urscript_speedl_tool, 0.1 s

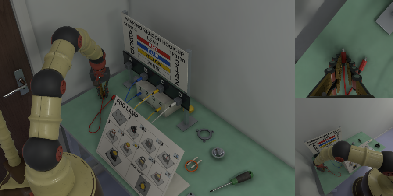R -292 1475 1584, 0 99 10, 99 1 -10, 12. Camera 1496, -3 69 72, 100 4 0

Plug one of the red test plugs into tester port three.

speedl(in_tool([-0.002, 0.002, -0.002, 0.00, 0.00, 0.00]), a=5)
rq_move(254)
